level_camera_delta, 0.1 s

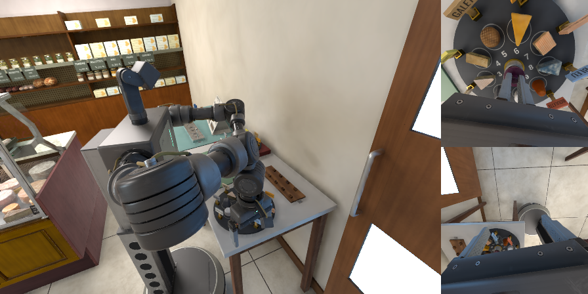R 44 525 393, 0 100 0, -84 0 -54, 110. L 45 728 745, 0 100 0, 4 0 -100, 14. Base. Camera 1667, -5 50 87, 100 9 0

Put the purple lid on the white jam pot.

R500500500500500500500 L500501500500500500487 B500500500
